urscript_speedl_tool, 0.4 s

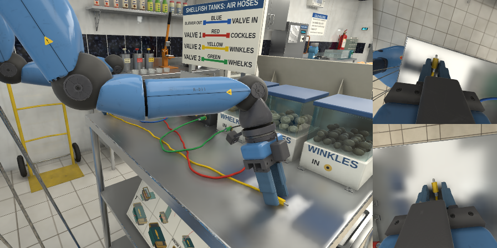R 199 307 399, 29 91 -30, -72 0 -69, 34. L -336 306 949, -29 91 28, 71 1 70, 22. Base. Camera 324, 1 35 94, 100 -3 0

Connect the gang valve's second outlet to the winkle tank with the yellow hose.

speedl(in_tool([0.000, 0.000, 0.000, 0.00, 0.00, 0.00]), a=5) # right
rq_move(255) # right
speedl(in_tool([0.000, 0.000, 0.000, 0.00, 0.00, 0.00]), a=5) # left
rq_move(255) # left
set_base([0.000, 0.000, 0.000])
